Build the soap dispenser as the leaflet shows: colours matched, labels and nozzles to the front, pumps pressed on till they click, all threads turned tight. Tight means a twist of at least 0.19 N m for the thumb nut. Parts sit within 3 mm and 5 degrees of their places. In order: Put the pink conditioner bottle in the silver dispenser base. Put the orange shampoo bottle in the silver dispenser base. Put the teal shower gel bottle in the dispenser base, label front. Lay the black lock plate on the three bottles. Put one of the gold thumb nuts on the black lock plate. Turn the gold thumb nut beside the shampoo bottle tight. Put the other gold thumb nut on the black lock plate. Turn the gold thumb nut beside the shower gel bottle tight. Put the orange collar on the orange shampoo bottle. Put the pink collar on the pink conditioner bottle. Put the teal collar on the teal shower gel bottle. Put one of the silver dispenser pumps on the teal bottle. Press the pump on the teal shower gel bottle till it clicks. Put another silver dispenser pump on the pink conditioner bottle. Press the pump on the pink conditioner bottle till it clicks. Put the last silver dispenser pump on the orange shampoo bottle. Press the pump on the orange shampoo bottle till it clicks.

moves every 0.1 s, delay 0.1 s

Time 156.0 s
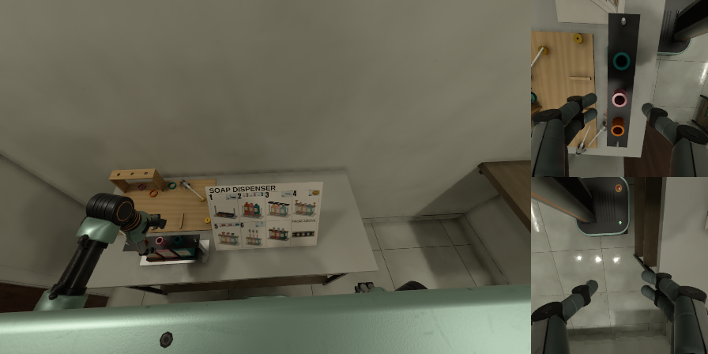C555 R572680254500600500494500600060t500461645i512538646m488538646e601591187 L405669302500600502506502400062t500540646i512461647m488461647e395616222

hold
hold
L504500505502498497500t500494500i500506500m500506500
L509501512504497493500t500488500i500512500m500512500
L516503523506495486500t500492500i500508500m500508500
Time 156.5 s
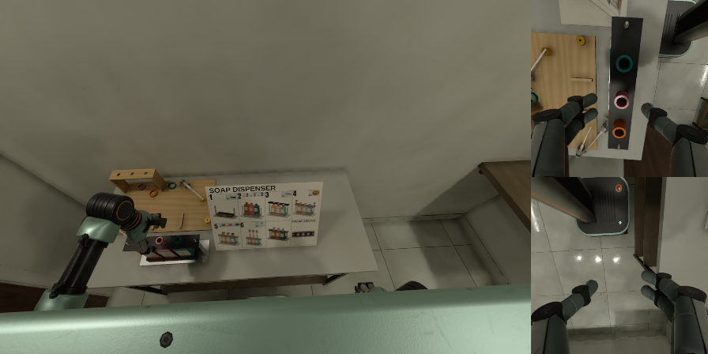C555 R572680254500600500494500600060t500461645i512538646m488538646e601591187 L406669304502600504507504400057t500538646i512463647m488463647e395616223

L523505533508493481500t500494499i500505499m500505499
L528506540510492477500t500497500i500503500m500503500
L530508542512491476500t500494499i500504499m500505499
L528514539511492478500t500488497i500509498m500510498
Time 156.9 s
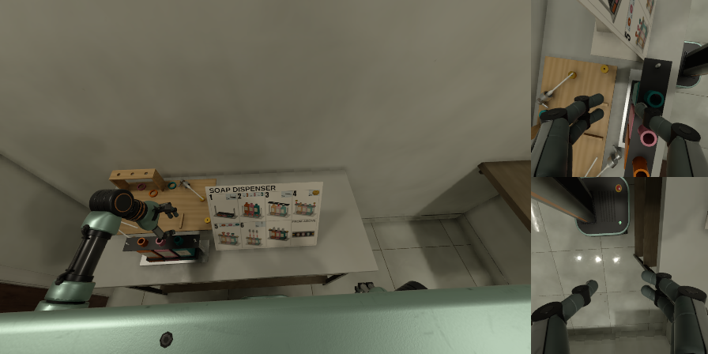C555 R572680254500600500494500600060t500461645i512538646m488538646e601591186 L416671318528595517519512402041t500529645i512471646m488471647e397617228

L524522533510493480500t500497500i500502500m500502500
L516532522507495487500t500503501
L509541511504497493500
L503543503
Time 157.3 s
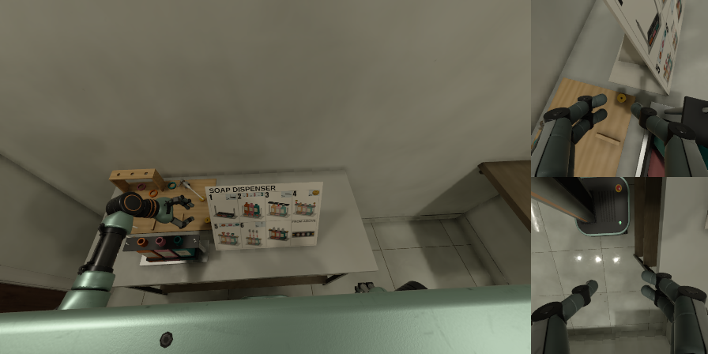C555 R572680254500600500494500600060t500461645i512538646m488538646e601591186 L425682330547583530531517406034t500525645i512474646m488475646e404621234

L502543501t500501500m500499500
L504538502
L506532503
L507523503
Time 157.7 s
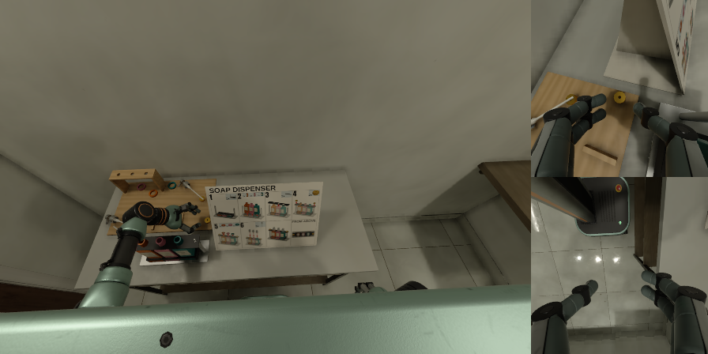C555 R572680254500600500494500600060t500461645i512538646m488538646e601591186 L426699331548582531531517407036t500527646i512474646m488474647e411624239

L506513503
L503505502
hold
hold
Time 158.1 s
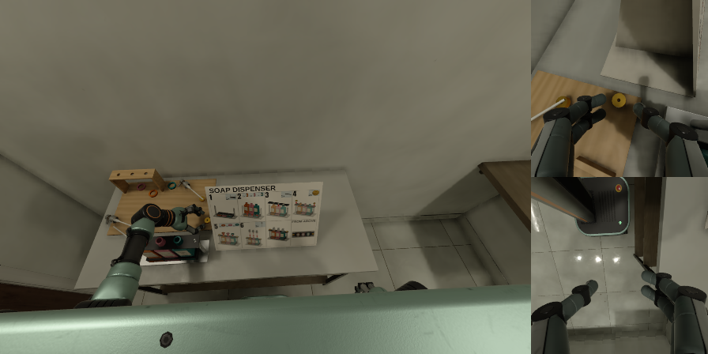C555 R572680254500600500494500600060t500461645i512538646m488538646e601591186 L428704333547582531531517407036t500527645i512474646m488474646e415624243

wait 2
L501502500
L503505501
L506509503
L508513504
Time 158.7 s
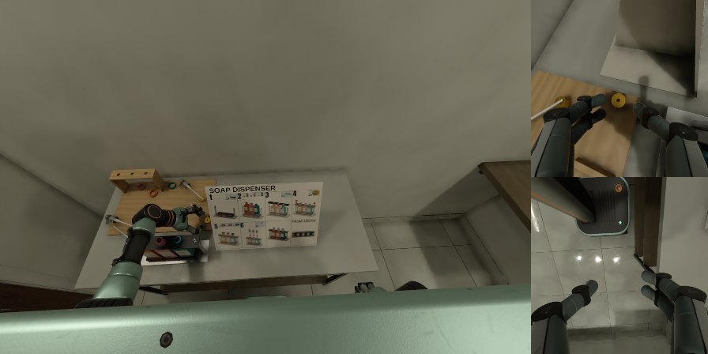C555 R572680254500600500494500600060t500461645i512538646m488538646e601591186 L429705333547582531531517407036t500527645i512474646m488474646e415625243

L508513505
L507512505
L505508503
L503505501
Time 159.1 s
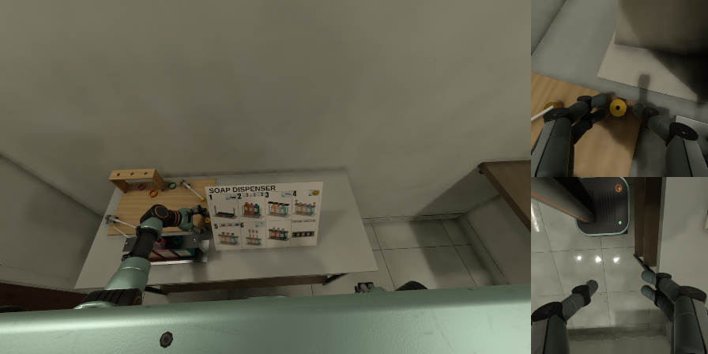C555 R572680254500600500494500600060t500461645i512538646m488538646e601591186 L432710335547582531531517407036t500527645i512474646m488474646e419625248

L501502500
hold
hold
Lt500496500i500504500m500504500
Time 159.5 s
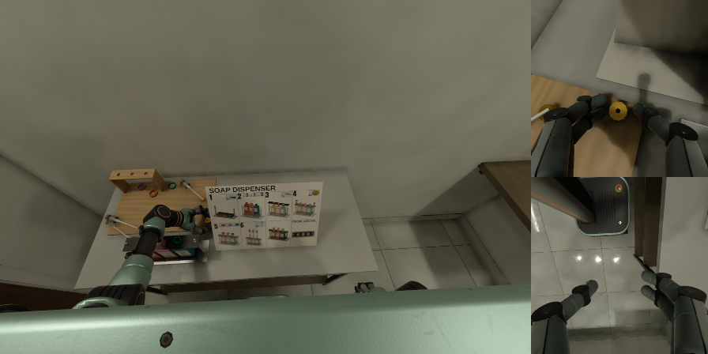C555 R572680254500600500494500600060t500461645i512538646m488538646e601591186 L433712335547582531531517407036t500527645i512474646m488474646e419624250

Lt500488500i500511500m500512500
Lt500488500i500512500
Lt500498500i500501500m500502500
Lt500495498i500503499m500504499
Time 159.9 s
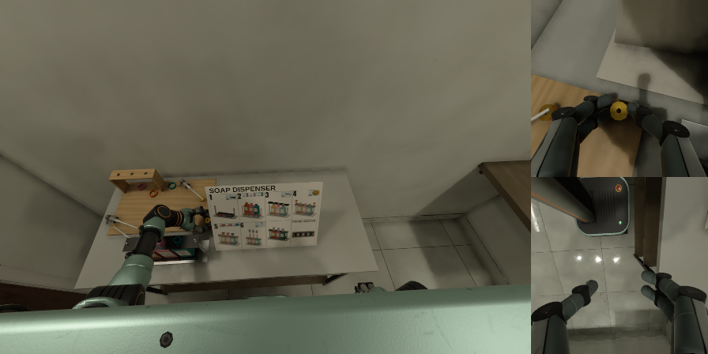C555 R572680254500600500494500600060t500461645i512538646m488538646e601591186 L433712335547582531531517407019t500519646i512483647m488482647e419624250

Lt500490496i500505498m500508497
Lt500487495i500509497m500510496
Lt500490496m500510496
Lt500490496i500506498m500513496
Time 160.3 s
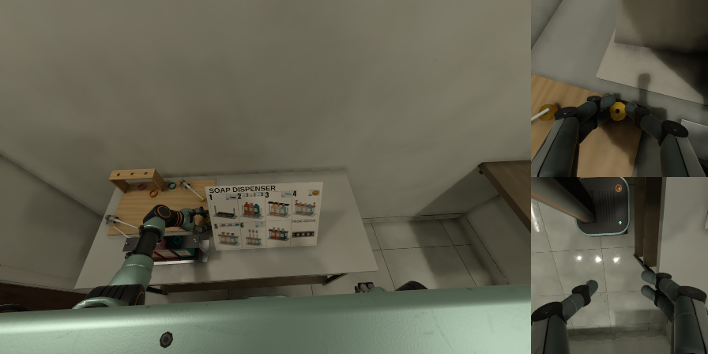C555 R572680254500600500494500600060t500461645i512538646m488538646e601591186 L433712335547582531531517407014t500515644i512488644m488481647e419624250

Lt500491497
Li500502500
L500498500m500514495
L500494499
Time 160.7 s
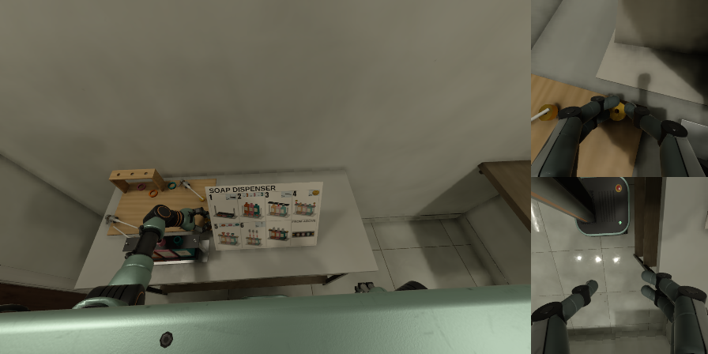C555 R572680254500600500494500600060t500461645i512538646m488538646e601591186 L433712335547582531531517407012t500515644i512492643m488480647e419624250

L500487499
L497475497
L494464494500502500500
L485457489500505500500
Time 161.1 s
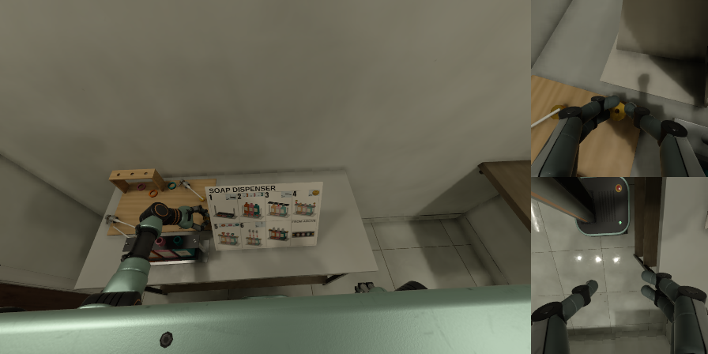C555 R572680253500600500494500600060t500461645i512538646m488538646e601591186 L432705335547583531531518407012t500515645i512492644m488481647e418625246

L477454484500508500500
L472455481499510500500
L471455480499511500500
L469457479499511500500t500490496i500501499m500515495
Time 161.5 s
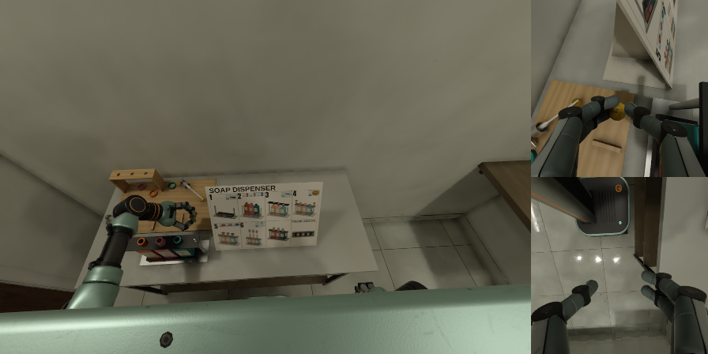C555 R572680254500600500494500600060t500461645i512538646m488538646e601591186 L423686329550583525520517404012t500515645i512492644m488481647e407622238

L467460477500512500500
L463466474500514500500
L460473472500515500500
L457481471500515499500
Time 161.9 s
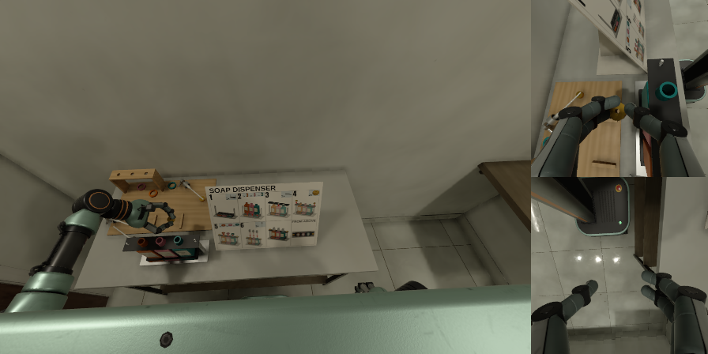C555 R572680254500600500494500600060t500461645i512538646m488538646e601591186 L409671319553584516502517402011t500515645i512493643m488481647e389612232

L455488469500516499500
L454492469500517499500
L456496469500516499500
L461501473500514499500
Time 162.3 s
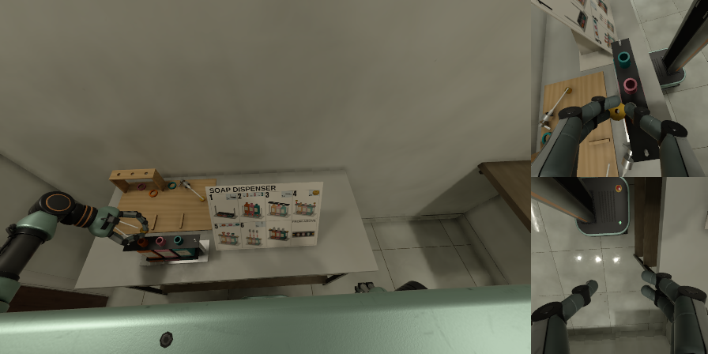C555 R572680254500600500494500600060t500461645i512538646m488538646e602591187 L391667306556583504480518404011t500515645i512493643m488481647e376599229

L470507478499511499500
L484510488499507500500
L495510496500503500500
hold
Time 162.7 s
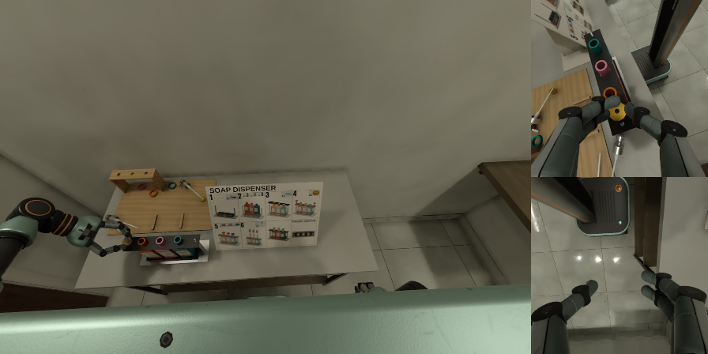C555 R572680254500600500494500600060t500461645i512538646m488538646e602591187 L380670298557582496468517407011t500515645i512493643m488481647e374596230

L501501500
hold
hold
hold
L498500500
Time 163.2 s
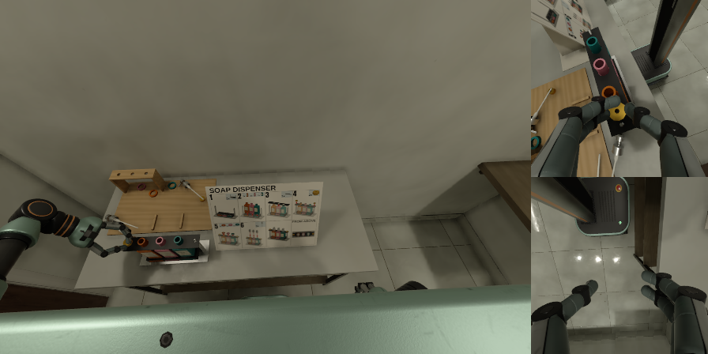C555 R572680254500600500494500600060t500461645i512538646m488538646e601591186 L380671298557582496468518407011t500515645i512493643m488481647e374597231

L495501501
L491502502
L488503502
L490503502t500491497i500500501m500516495
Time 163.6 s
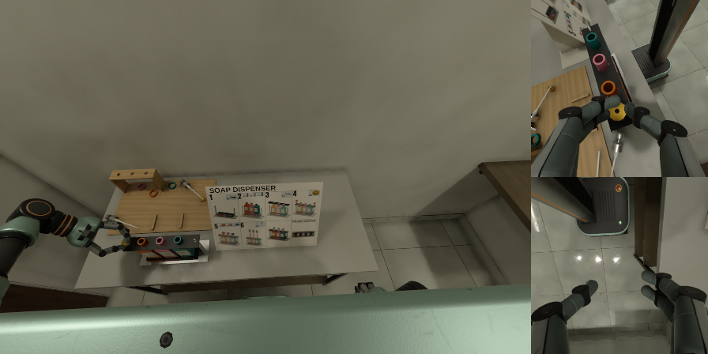C555 R572680254500600500494500600060t500461645i512538646m488538646e601591186 L377672299557582496468518407011t500515645i512493643m488481647e375598232

L495504501
L499502500
hold
hold
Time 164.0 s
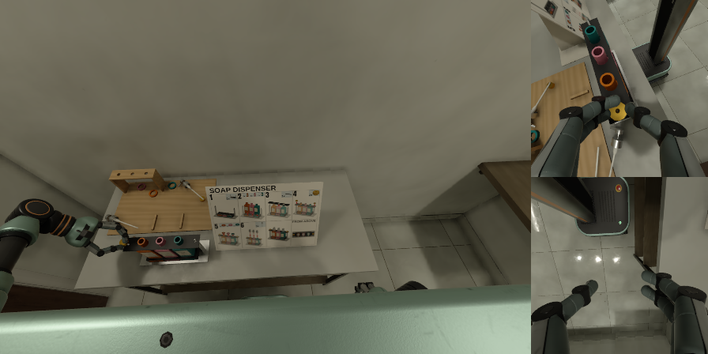C555 R572680254500600500494500600060t500461645i512538646m488538646e601591186 L375673299557582496468518407011t500516645i512493644m488482647e376599235

hold
L501500500
L501501500
L501503500
L500504499
L501505499
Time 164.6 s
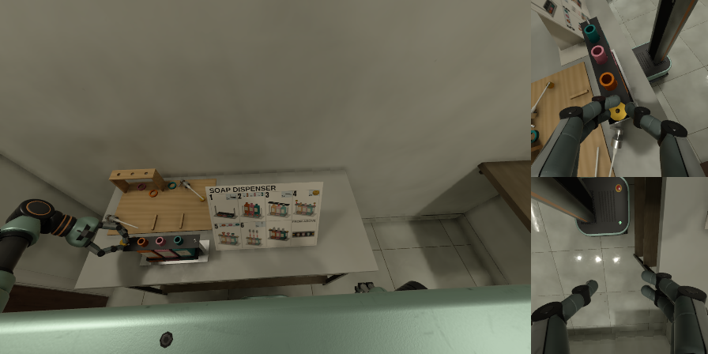C555 R572680254500600500494500600060t500461645i512538646m488538646e601591186 L375674299557582496468518407011t500516645i512493644m488482647e376600235

L501505499
L501497499
hold
L500496499
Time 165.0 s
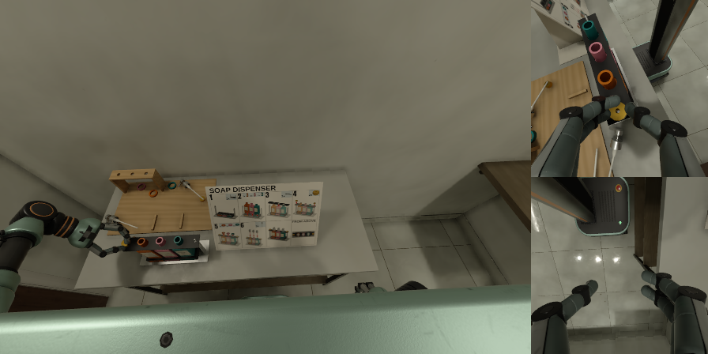C555 R572680254500600500494500600060t500461645i512538646m488538646e601591186 L375675299557582496468518407011t500516645i512493644m488482647e377600235

hold
hold
hold
L501497499
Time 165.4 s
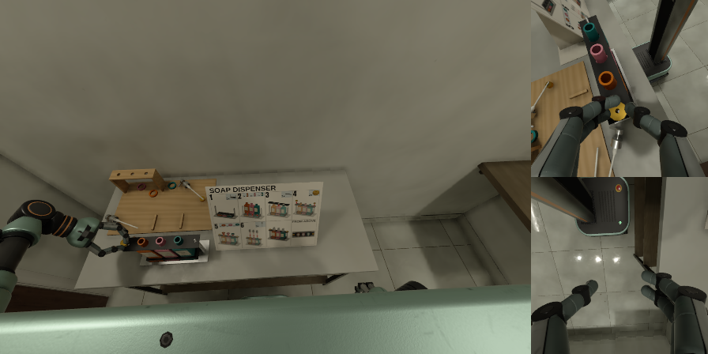C555 R572680254500600500494500600060t500461645i512538646m488538646e601591186 L375675299557582496468518407011t500516645i512493644m488481647e377600235

L501495499
hold
hold
hold
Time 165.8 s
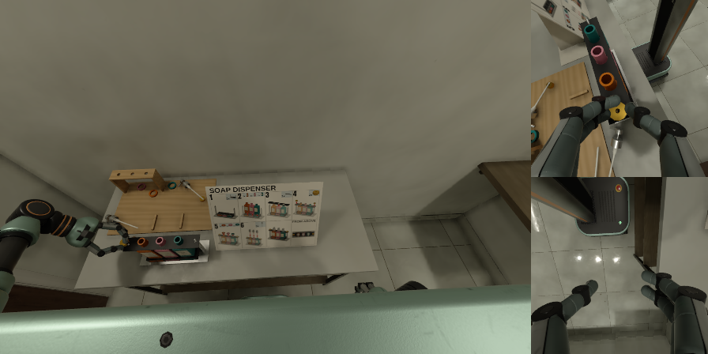C555 R572680254500600500494500600060t500461645i512538646m488538646e601591186 L375674299557582496468518407011t500516645i512493644m488481647e376599235

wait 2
L500499500
hold
L500500500
L501502500
L501504500
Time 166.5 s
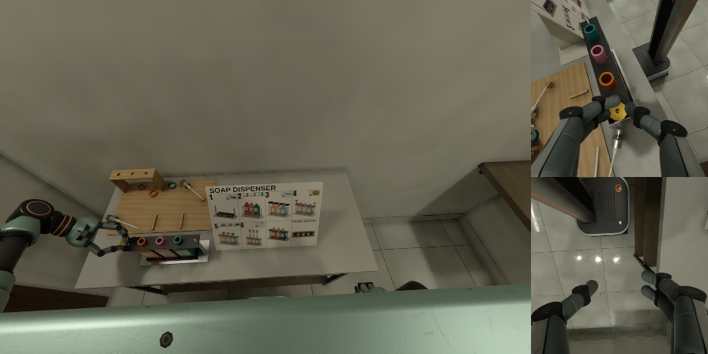C555 R572680254500600500494500600060t500461645i512538646m488538646e601591186 L375674299557582496468518407011t500516645i512493644m488481647e376600235

L501505500
L500505500
L500505500
L501504499
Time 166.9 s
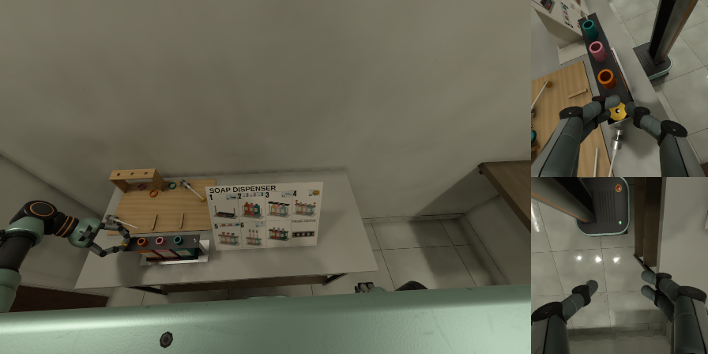C555 R572680254500600500494500600060t500461645i512538646m488538646e601591186 L375676300557582496468518407011t500516645i512493644m488481647e377601236

hold
L500499499
L500499500
hold
hold
